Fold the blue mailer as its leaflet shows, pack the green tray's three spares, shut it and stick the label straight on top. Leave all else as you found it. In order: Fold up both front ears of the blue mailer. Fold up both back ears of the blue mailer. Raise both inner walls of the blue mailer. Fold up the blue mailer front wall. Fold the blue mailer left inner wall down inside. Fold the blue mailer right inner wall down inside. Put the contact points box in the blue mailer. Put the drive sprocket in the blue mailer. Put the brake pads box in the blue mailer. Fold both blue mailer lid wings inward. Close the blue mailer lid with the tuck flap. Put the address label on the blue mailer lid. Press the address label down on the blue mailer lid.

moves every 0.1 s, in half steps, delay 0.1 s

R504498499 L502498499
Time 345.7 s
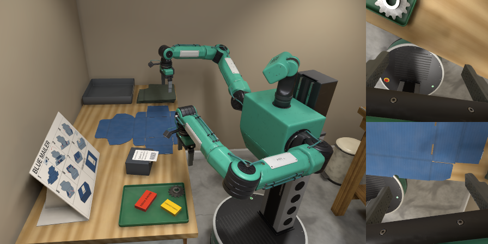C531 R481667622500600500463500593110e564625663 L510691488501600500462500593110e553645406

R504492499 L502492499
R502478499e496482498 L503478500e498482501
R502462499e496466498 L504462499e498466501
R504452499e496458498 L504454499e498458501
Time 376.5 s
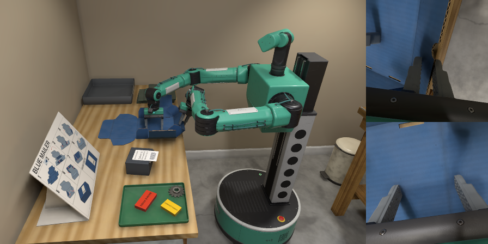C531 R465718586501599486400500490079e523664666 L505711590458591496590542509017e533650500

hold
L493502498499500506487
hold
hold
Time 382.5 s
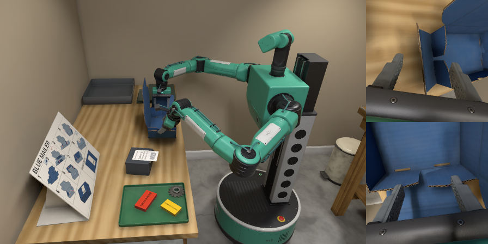C531 R474702625498600500401498490070e533654697 L478684535449573546511453587070e570663444

L478568441536460500500
L491596479527484502500
L496576531514496502500
L494532573
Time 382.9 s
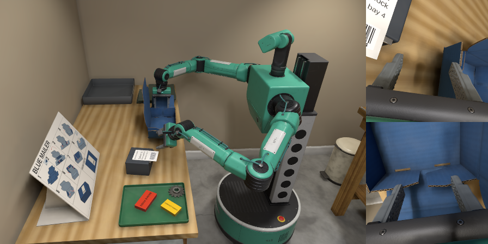C531 R474702624498600500401498490070e533654697 L476700529440563550496436577070e578673441

L495502596500500500500e444514545
L497494599e439508551
L498490597e441508552
L496492598e441510557
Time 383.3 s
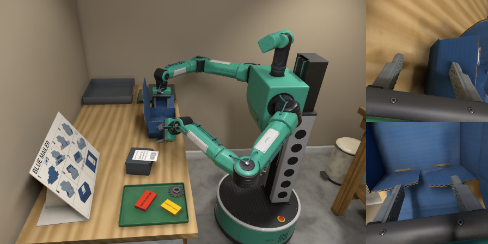C531 R474702624498600500401498490070e533654696 L475700547440563550496436576070e569675448

L495496596e443508560
L495500591499500498497
L497502567492500499500
L498504540482500499500
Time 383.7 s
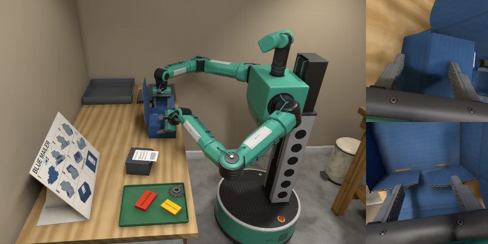C531 R474702624498600500401498489070e533654697 L473699566440563549496436577067e557677460

L499510521466500499497
L500520513452500497492
L499524506445500498500
L498526501443500496496e456454560
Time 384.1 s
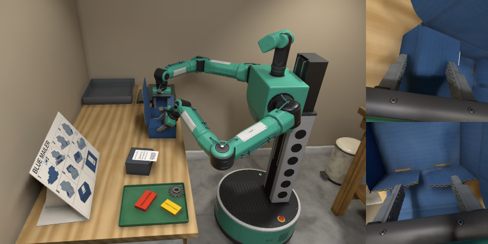C531 R474702624498600500401498489070e533654697 L473702571441576526495464593059e546670473

L500526500442500495500e457452568
L500524500446500497500
L500516500466500499500
hold
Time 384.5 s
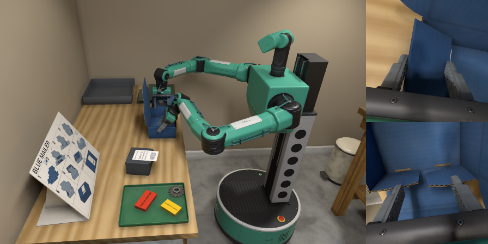C531 R474702624498600499401498489070e533654696 L473706571442582498495499600055e538662485

hold
L499502498499500498500
hold
hold
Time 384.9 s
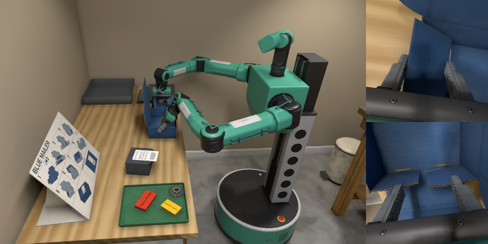C531 R474702624498600500401498489070e533654697 L473707571443582497495500600055e538662485

L497510490500500500497
L495520481500500500485
L496526475
L498524478500500500486
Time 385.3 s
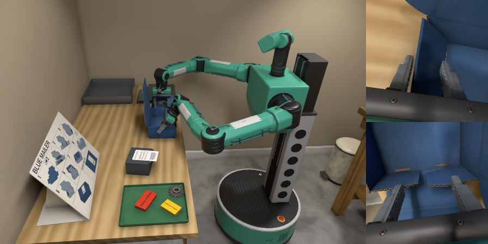C531 R474702624498600499401498489070e533654697 L473710568443582497495500600041e539664483

L499520483
L501518482500500500488
L499520486
L498518488497498500492
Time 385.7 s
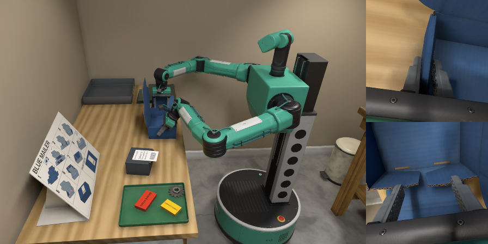C531 R473702624498600499401498489071e533654696 L473712566442582499496499600017e540666481

L498514491
L498512491
L498514491498500497500
L498516491
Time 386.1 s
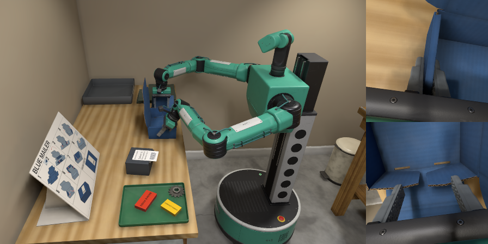C531 R473702624498600499401498489070e533654696 L473713565442581498495499600010e541666480

L499518493
L499522493
L499530493e502506499
L498536491
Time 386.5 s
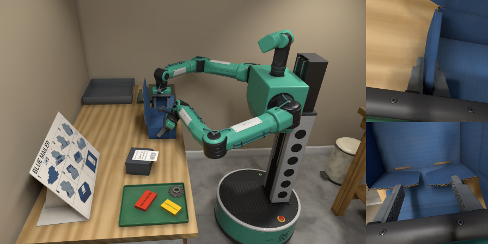C531 R473702624498600499401498489070e533654696 L473715565443582498495500600010e541667481

L497540492
L497542492
L497542492
hold
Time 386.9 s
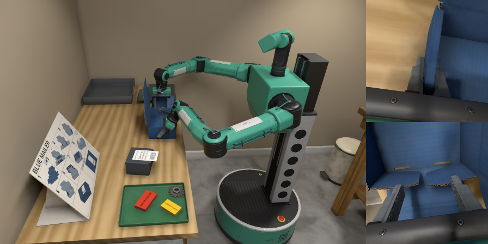C531 R474702624498600499401498489070e533654696 L473716565445584498495500600010e541667481

L494528492
L494518492
L494514492
hold
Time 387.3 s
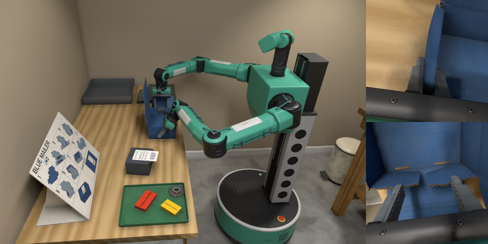C531 R474702624498600499401498489070e533654696 L474716565446584497495500600010e540667481

hold
R516478508498518497491
R528438516489536496492
R521426529476552499500
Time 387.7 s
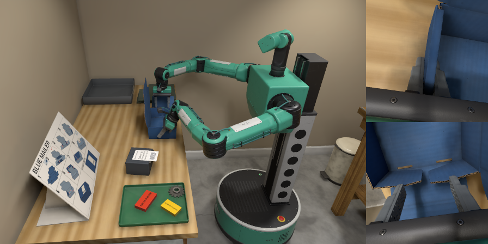C531 R476696626499600496400499502061e535653700 L473716565445584498495500600010e541667481

R504446543466564499503
R491462550460570498500e552506569 L495516494
R487470551460570498500
R485476552459570500500
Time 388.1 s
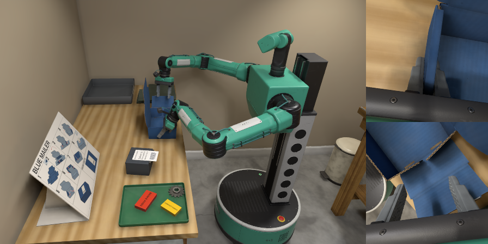C531 R475686636492595471413507548064e546653714 L473716565445584497495500600010e541667481

R485486552459570500503
R484494554462570500500
R482498555462570500500
R482500558459572500500e571508551
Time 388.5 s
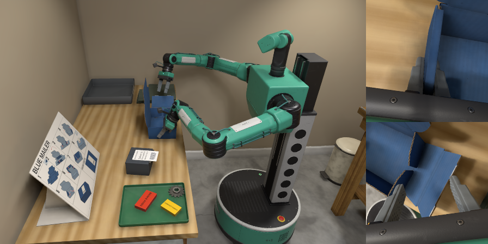C531 R472685648472584453448528581067e561658728 L473716565445584497495500600010e541667481

R483504559459570500503
R483514559459568500500
R485530555459564500500
R490566539466540499500
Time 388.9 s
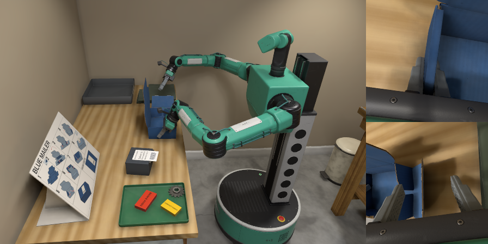C531 R468688661448569450491554584070e576660737 L473716565445584497495500600010e541667481

R496592511474516500500
R498572466486504498500
R502532422
R503498401e452506475
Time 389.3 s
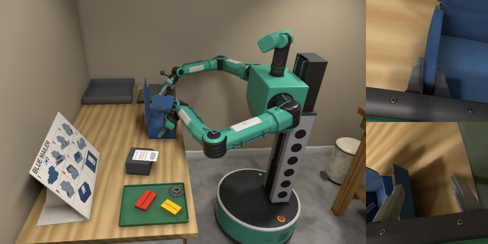C531 R467702659445563445498564576070e578664737 L473716565445583497495500600010e541667481

R502484399e450502473
R503482401e448504470
R504486399
R503492401
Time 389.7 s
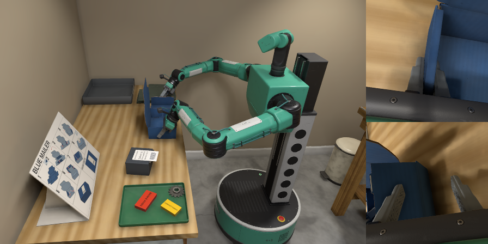C531 R468699635445563445498564577070e565666730 L473716565445583497495500600010e541667481

R502498403501500502497
R502502429508500501497
R502504460518500501497
R501510479534500501500
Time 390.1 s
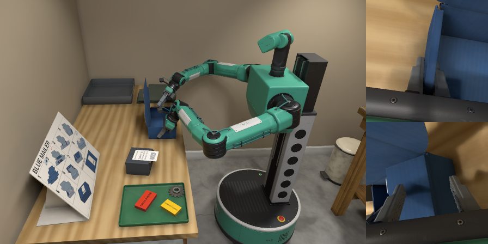C531 R469699620444566450497559581063e556668722 L473716565445583497495500600010e541667481

R502518486548500500495e450480456
R501524492556500499500e446474451
R499524496557500501496e446472448
R500526497557500501500
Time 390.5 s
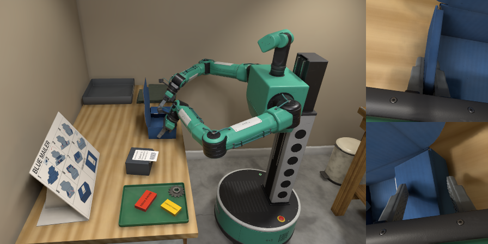C531 R469703619443579477497526597054e545663712 L473716565445583497495500600010e541667481

R500524500554500500500
R500516500536500500500
hold
hold
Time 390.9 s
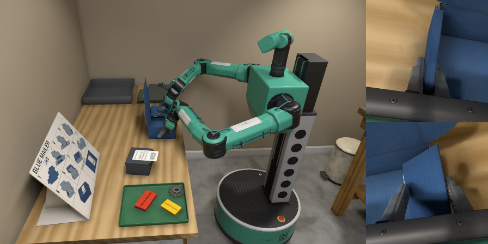C531 R469706618442582498497500600055e539660705 L473716565445583497495500600010e541667481

hold
R498510507502498499497
R497520515502496499485
R496526521
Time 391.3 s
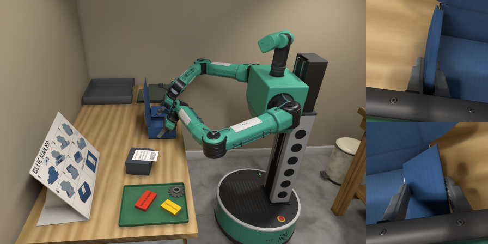C531 R469708620443582497495500600040e539661706 L473716565445583497495500600010e541667481

R497524518500498500487
R498520514
R499518518501502502488
R498518514503502500500
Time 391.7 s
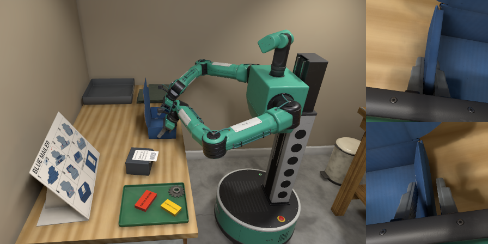C531 R469712622442582496494501600017e541663708 L473716565445583497495500600010e541667481

R497516512503502498491
hold
R499512511
R499512511503502500500
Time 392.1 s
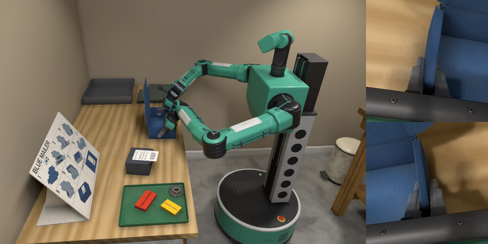C531 R468713622443582496494501600009e541664708 L473716565445583497495500600010e541667481

R499516511
R499518511
R499524511
R499530511
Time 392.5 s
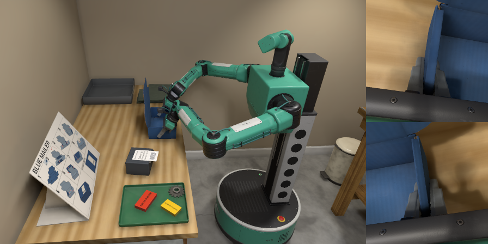C531 R468714622442582496494501600009e541664708 L473716565445583497495500600010e540667481

R497538512
R497542512e503512500
R497544512
R497544512
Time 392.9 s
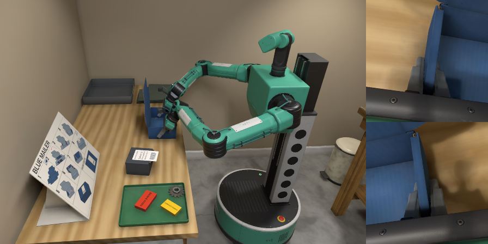C531 R469715623444583496494501600009e541664707 L473716565445583497495500600010e540667481

hold
R494530512
R494518512
R494516512
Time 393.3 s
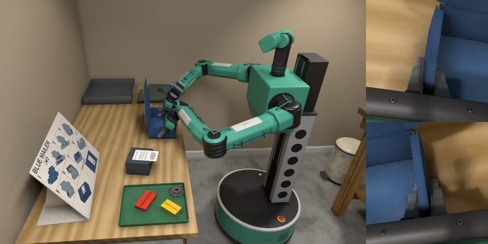C531 R469716623446584496494500600009e541664707 L473716565445583497495500600010e541667481

hold
hold
R493510511501500507512 L492510493499498506512
R494502512 L492502493
R503484510 L501484494
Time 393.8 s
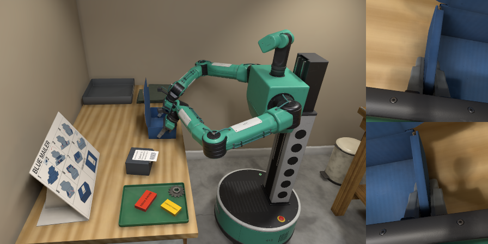C531 R469715623446584497494500600022e541664708 L473716565445583497495500600019e541667481

R518464506 L516464498
R537434501e513472520 L537436501e500468490
R554422500e513464520 L554422503e500460490
R554426500500500503500 L554426503
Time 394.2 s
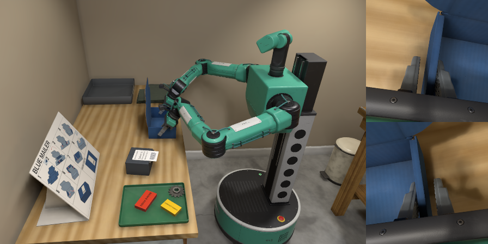C531 R474706625443582497494500600021e544659712 L477707565443582497494500600022e541661479

R542436502500496500503 L545436495500500500504
R519452511503470490500 L528438468500504497500
R496462521506444482504 L515442435499510496509
R487466528505430478500 L511466402497514492500e553480412
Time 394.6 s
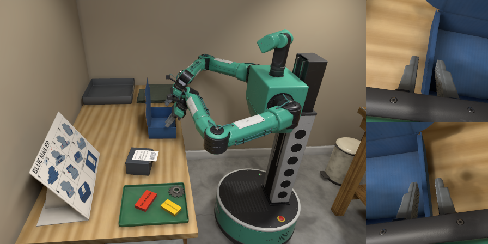C531 R481695626446584493486499599024e547655715 L485694563443582497496500600026e543656475

R487464528505428478504 L511492382497518490505e568490402
R490464529505428478500 L510504372497518490500e582502397
R491464530505428478503 L513506372498518491506e586504406
R488464533504428479500 L514508374497520490500e586506419
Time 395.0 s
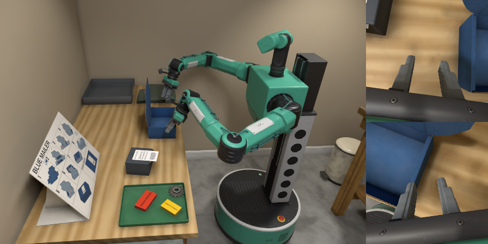C531 R477688632469591474439502579032e551651720 L487690539449586502508502600036e557653455

R482462535502428480500 L513506372497520490505
R464454531496434485500 L512506373497518490500
R443450528491440492500 L512508370497518490506
R424444520485450497500 L512504373495520491500e576496455
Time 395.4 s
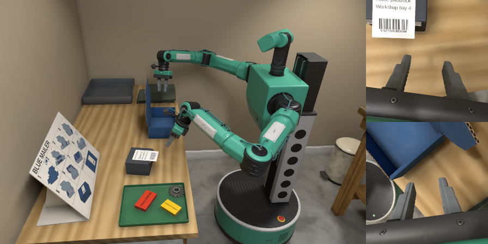C531 R470678640501593464407513534035e543647711 L490692509457590508524503597054e581655436

R417444515480458501500 L511504376497518492506e568494464
R423450513480466503500 L511504389497516492500
R432456511484472505500 L511502404497514492500
R445464511487478503500 L510504410497514492505
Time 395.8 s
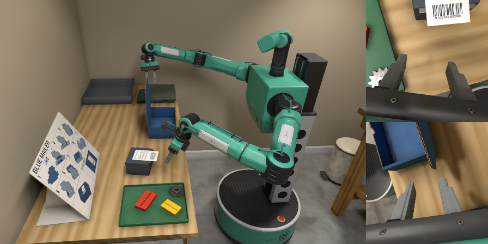C531 R453666643513588453401516503035e531643692 L492693484464592512536503593059e594654430

R469480506494488502500 L512512396497516492500
R491494502 L513522382498518491505
R501498502501500502500 L514530379497518490500
L512536380495518491506e516502495
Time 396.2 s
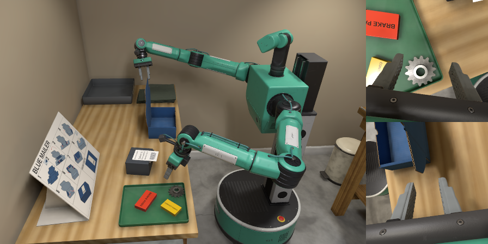C531 R447663644516586451401515494035e528640684 L495697460471595515548501588069e601655427

L512540380495518491500e506500498
L511534392497516492500
R504500502 L509520437498510497500
L503506482
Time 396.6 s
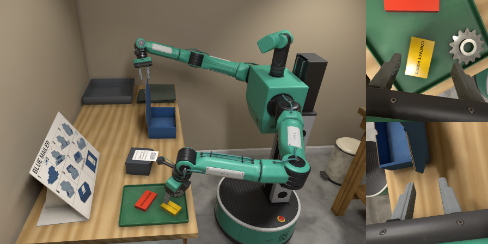C531 R447663644516586451401515494035e528640684 L497705436479596516558499581075e603655427

L501498502
hold
hold
hold
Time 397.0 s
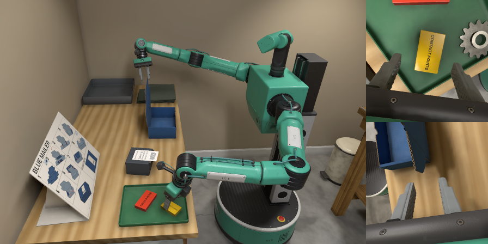C531 R447663644516586451401515494035e528640684 L497705436479596515559500581075e603655427

R505500503 L501496504
L499496506
R504500505
hold
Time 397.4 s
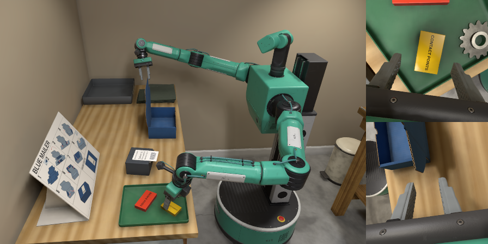C531 R447663644516586451401515494035e528640685 L497705436479596515559500581075e603655427

hold
L502502503500500500496
L497518510500502500500
L491534515500504500500
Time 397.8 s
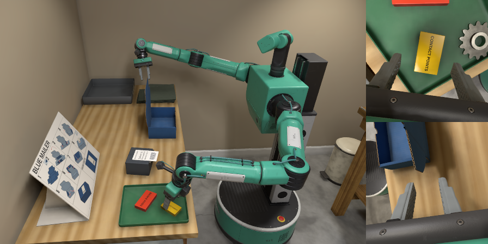C531 R447663644516586451401515494035e528640685 L497706436479596515559500581071e602656427

L492544512
L497546505
L501534502
L502520503500500500497
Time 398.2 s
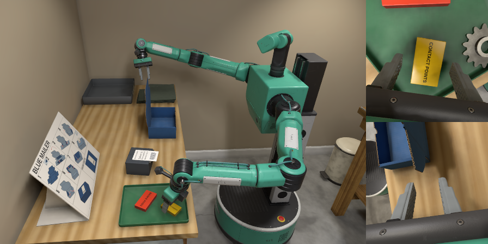C531 R447663644516586451401515494035e528640685 L495716438479597516560500580071e601658428

L501508502
L501502502500500500497
hold
L502496503500500500497
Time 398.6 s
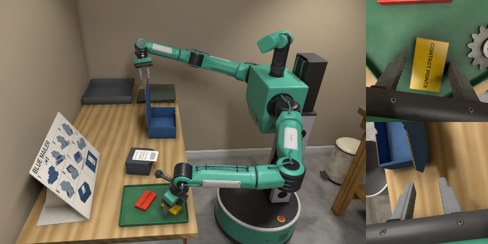C531 R447663645516586451401515494035e528640685 L495718438479597516560499580065e601659428

hold
L501496502498500501497
hold
L503498500500500500497
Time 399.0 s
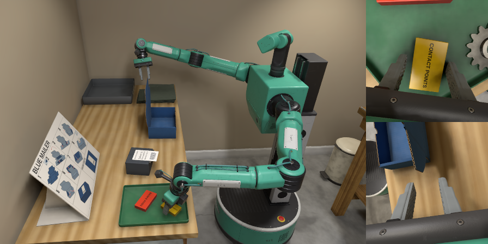C531 R447663645516586451401515494035e528640685 L495718438479597516560500580059e601659428

hold
L501498502500500500497
hold
L501496502500500500497
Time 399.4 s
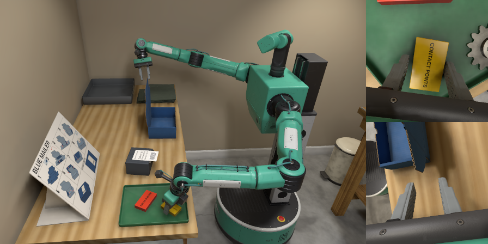C531 R447663644516586451401515494035e528640685 L495718438479597516560500580053e601659428

hold
L501498502500500500497
hold
L502498503500500500497
